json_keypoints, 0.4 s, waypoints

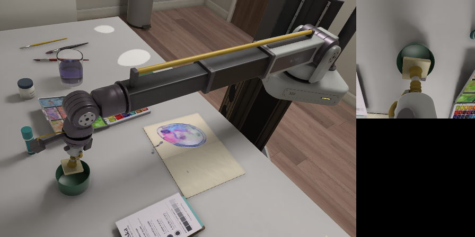R 590 -805 934, 9 -14 -98, -65 -76 5, 0. Camera 1047 -648 1583, -72 14 -68, 2 98 18
{"arm": {"points": [578.2, -787.6, 1051.9, 596.1, -797.4, 933.2, 583.0, -812.5, 934.2]}}

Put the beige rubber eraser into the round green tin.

{"arm": {"points": [587.7, -804.1, 1002.6, 595.1, -797.9, 882.6, 582.0, -813.0, 882.6]}}
